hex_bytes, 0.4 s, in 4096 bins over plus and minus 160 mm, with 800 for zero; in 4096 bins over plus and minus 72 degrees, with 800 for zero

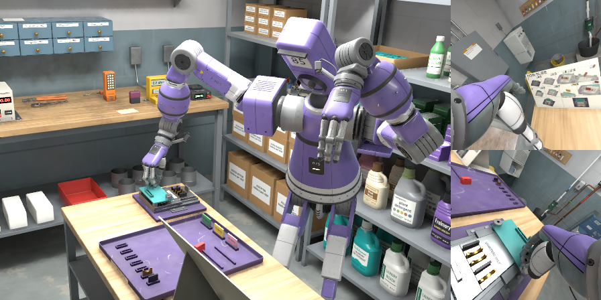R -226 765 1680, 0 100 -1, -55 -1 -83, 12, tips 12 34 124, 24 60 125, 5 62 125, -10 43 56. L 248 380 1057, 0 100 0, 39 0 92, 96, tips 15 12 123, 21 -106 124, 4 -106 125, -13 -107 122. Base. Camera 834, 1 35 94, 100 -4 0

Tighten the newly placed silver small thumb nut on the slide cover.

7FA80A7FF7FD7FF99DFFF800800800800800800800800800800800800800800800800800800000800800800800800800800800800800800800800800800
